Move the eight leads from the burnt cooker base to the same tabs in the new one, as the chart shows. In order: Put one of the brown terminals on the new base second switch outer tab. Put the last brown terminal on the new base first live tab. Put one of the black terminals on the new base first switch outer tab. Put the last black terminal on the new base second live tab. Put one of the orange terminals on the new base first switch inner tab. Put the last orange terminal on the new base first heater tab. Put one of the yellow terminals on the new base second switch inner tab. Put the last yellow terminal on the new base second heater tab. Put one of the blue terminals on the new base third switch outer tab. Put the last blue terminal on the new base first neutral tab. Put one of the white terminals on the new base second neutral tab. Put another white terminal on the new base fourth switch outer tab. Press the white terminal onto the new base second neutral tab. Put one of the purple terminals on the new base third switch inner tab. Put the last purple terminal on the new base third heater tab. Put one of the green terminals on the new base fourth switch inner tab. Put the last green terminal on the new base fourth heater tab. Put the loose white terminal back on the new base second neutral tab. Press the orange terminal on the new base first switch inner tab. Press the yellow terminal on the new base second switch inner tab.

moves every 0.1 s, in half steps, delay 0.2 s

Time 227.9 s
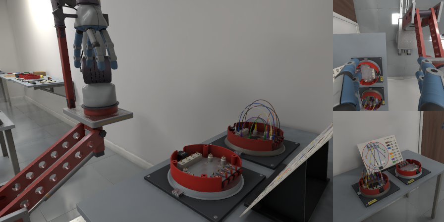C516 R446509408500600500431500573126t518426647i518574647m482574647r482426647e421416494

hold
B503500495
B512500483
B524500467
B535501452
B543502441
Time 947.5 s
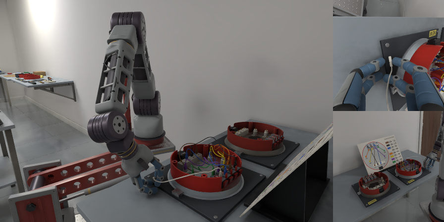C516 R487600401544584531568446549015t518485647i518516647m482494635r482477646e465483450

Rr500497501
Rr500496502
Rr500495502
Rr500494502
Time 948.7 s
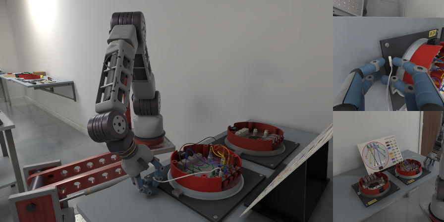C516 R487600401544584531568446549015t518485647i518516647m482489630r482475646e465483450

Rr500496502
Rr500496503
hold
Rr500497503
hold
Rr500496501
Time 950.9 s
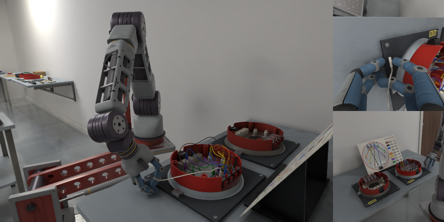C516 R487600401544584531568446549015t518485647i518516647m482485623r482477647e465483450

R500496500r500491498
R500494500r500495501
R500492500r500503503
R500492500r500507503
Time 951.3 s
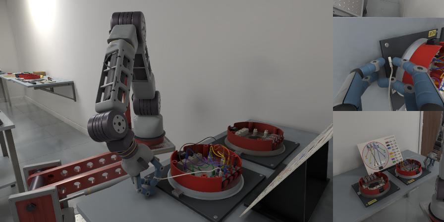C516 R487600401544584531568446549015t518485647i518516647m482485623r482467644e465483451

R500494500r500508501
hold
hold
R502498498492506501500r500501500
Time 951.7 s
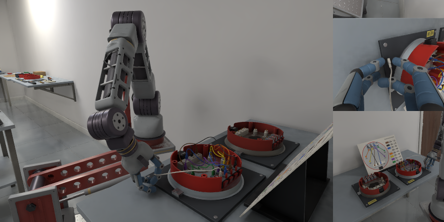C516 R487598401544584531568446549015t518485647i518516647m482485623r482474646e466482451

R502498498484510503500
R500496498478514504500
R502496498474516504500
R502494498474516502500
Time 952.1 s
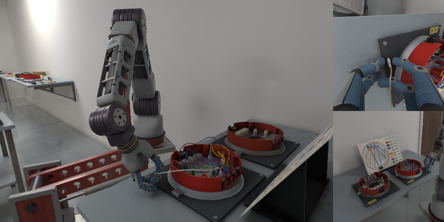C516 R487598400544587520572452549015t518485647i518516647m482485623r482475646e466478456

R502496498474516502500
R500496498476514504500
R500496500480512503500
hold
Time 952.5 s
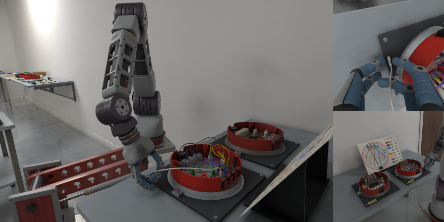C516 R487597399543590498579463549015t518485647i518516647m482485623r482475646e467472466

R500500500496502501500
hold
hold
R504502499499500504500
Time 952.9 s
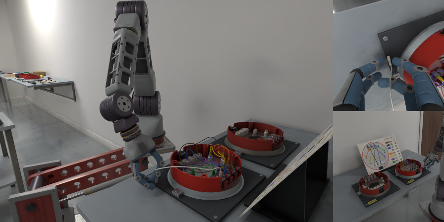C516 R487597398543590491581466548015t518485647i518516647m482485623r482475646e467471468

R506504499495502509500
R508506499494504511500
R508506499492504514500
R508506501492504514500
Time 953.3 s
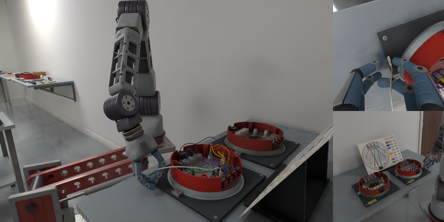C516 R488598398538592488583472548015t518485647i518516647m482485623r482475646e469470469

R508504501493504509500
R506504499497502505500
R500502500498500502500
hold
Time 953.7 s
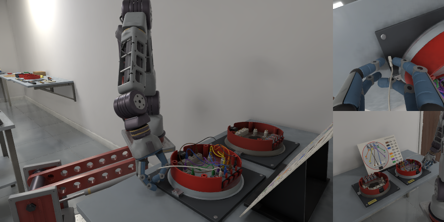C516 R489599398531594483586480547015t518485647i518516647m482485623r482475646e471469471

hold
Rm500496491
Rm500494488
Rm500494489
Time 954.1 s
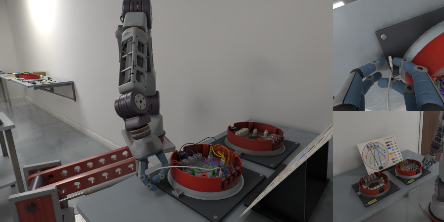C516 R489599398530594483586481547015t518485647i518516647m482485621r482475646e471469472

Rm500497489
hold
hold
hold
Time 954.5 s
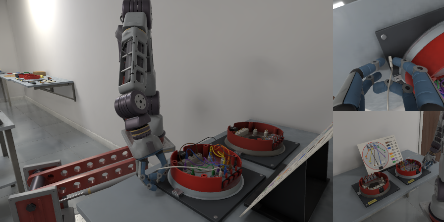C516 R489599398530594483586481547015t518485647i518516647m482479607r482475646e471469472

hold
Rt500502498
Rt500504497
Rt500504497
Rt500503498
Rt500502498
R502500502
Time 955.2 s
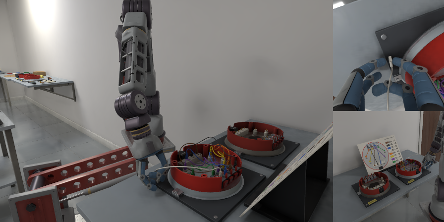C516 R489599398530594483586481547011t518489643i518516647m482479605r482475646e471469472

R505500503t500501499
R505500503
Rt500501500
hold
hold
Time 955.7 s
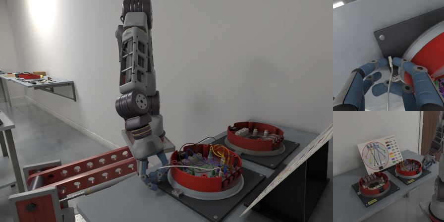C516 R490599399530594483586481547010t518491642i518516647m482479605r482475646e472469472

Rt500506500i500492500
hold
hold
Rt500507496i500491499
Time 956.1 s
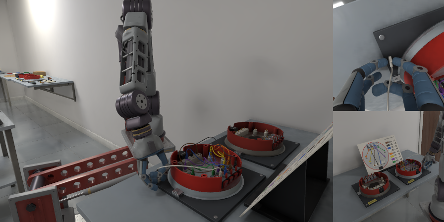C516 R490599399530594483586481547004t518494642i518514647m482479605r482475646e472469472

Rt500508493i500487497
Ri500486496
Rt500506493
Rt500507493
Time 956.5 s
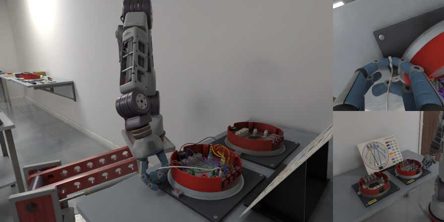C516 R490599399530594483586481547000t518497641i518513649m482479605r482475646e472469472

Rt500509492
hold
hold
hold
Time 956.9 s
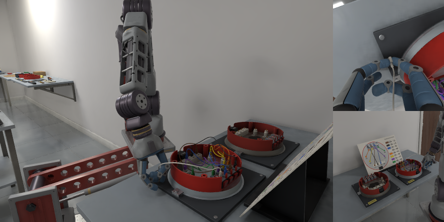C516 R490599399530594483586481547000t518498637i518513649m482479605r482475646e472469472

Rt500499506
Rt500501507
Rt500502506
Rt500506501
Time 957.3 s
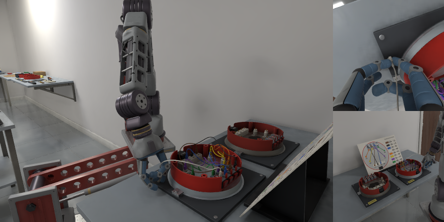C516 R490599398530594483586481547000t518498639i518513650m482479605r482475646e472469472

Rt500510495
Rt500509492
Rt500483504i500509498m500501505
Rt500480501i500511498
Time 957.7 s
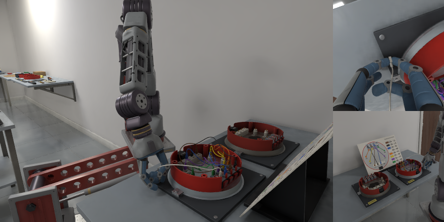C516 R490599398530594483586481547000t518498643i518513650m482479605r482475646e472469472

Rt500481499i500511498
Rt500488497i500502497
Rt500503499i500495499
Rt500509500i500493499
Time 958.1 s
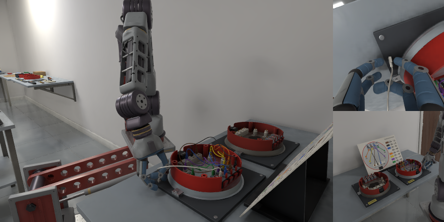C516 R490599399530594483586481547027t518479642i518523647m482480610r482475646e472469472

Rt500510500
Ri500496500
hold
Rt500501500
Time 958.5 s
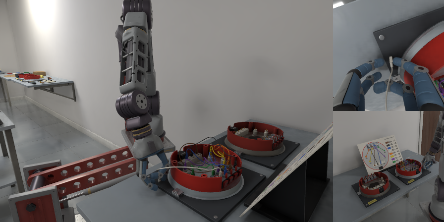C516 R490599399530594483586481547014t518486642i518516646m482480610r482475646e472469472

hold
hold
Rt500504500m500503509
hold
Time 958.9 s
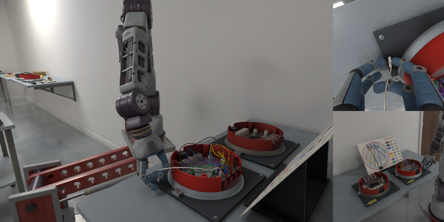C516 R490599399530594483586481547011t518488642i518514646m482480610r482475646e472469472

Rt500503500
hold
hold
hold
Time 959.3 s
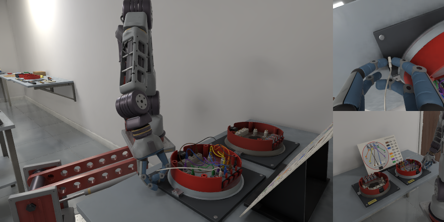C516 R490599399530594483586481547007t518491642i518514646m482483619r482475646e472469472

Rt500498501
Rt500496503
Rt500495504
Rt500496503
hold
Rt500499501
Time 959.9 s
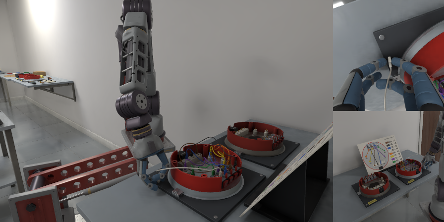C516 R490599399530594483586481547012t518486646i518514646m482483619r482475646e472469472

Rt500506500i500494500
Rt500506500
hold
Ri500497500
Rt500503500i500495499
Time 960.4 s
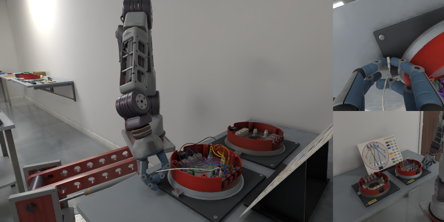C516 R490599399530594483586481547004t518491647i518511647m482483619r482475646e472469472

Rt500504500i500493499
Rt500505499i500491498
Rt500506498i500489497
Rt500507498i500488496
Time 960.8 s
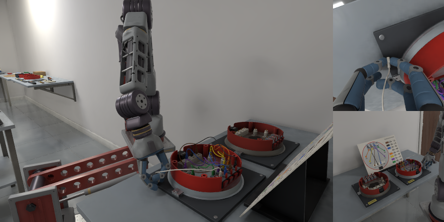C516 R490599398530594483586481547002t518491648i518510648m482483619r482475646e472469472

Rt500507496i500488494
hold
hold
hold
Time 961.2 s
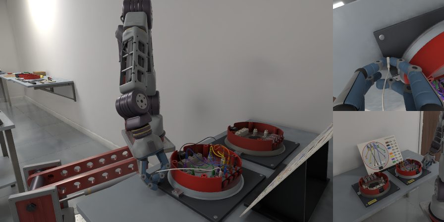C516 R490599399530594483586481547001t518491647i518508647m482483619r482475646e472469472

Rt500504498i500497498
Rt500507497i500496496
Rt500509496i500493495
Rt500511495i500490493
